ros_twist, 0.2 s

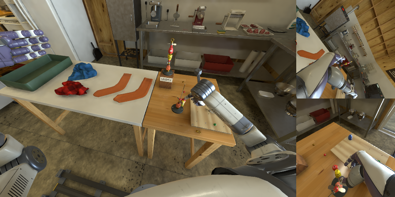R 497 -395 899, 53 21 -82, -8 -95 -29, 25, tips 15 17 125, 15 72 125, 6 43 74, -10 40 66, -21 39 59. L 479 182 1300, -4 -100 7, -98 5 20, 96, tips 15 12 123, 21 -106 124, 4 -106 125, -13 -107 122, -28 -104 102. Camera 127 -22 1387, 66 -19 -73, -27 -96 0

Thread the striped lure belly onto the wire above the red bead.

right_twist: {linear: {x: 0.054, y: -0.011, z: -0.061}, angular: {x: 0.32, y: 0.03, z: -0.81}}
right_gripper: {position: 0.022}
right_thumb: {thumb_x: 0.000, thumb_y: 0.021, thumb_z: -0.003}
right_index: {index_x: 0.000, index_y: 0.000, index_z: 0.000}
right_middle: {middle_x: 0.000, middle_y: 0.000, middle_z: 0.000}
right_ring: {ring_x: 0.000, ring_y: 0.000, ring_z: 0.000}
right_little: {little_x: 0.000, little_y: 0.000, little_z: 0.000}
left_twist: {linear: {x: 0.000, y: 0.000, z: 0.000}, angular: {x: 0.00, y: 0.00, z: 0.00}}
left_gripper: {position: 0.096}
left_thumb: {thumb_x: 0.000, thumb_y: 0.000, thumb_z: 0.000}
left_index: {index_x: 0.000, index_y: 0.000, index_z: 0.000}
left_middle: {middle_x: 0.000, middle_y: 0.000, middle_z: 0.000}
left_ring: {ring_x: 0.000, ring_y: 0.000, ring_z: 0.000}
left_little: {little_x: 0.000, little_y: 0.000, little_z: 0.000}
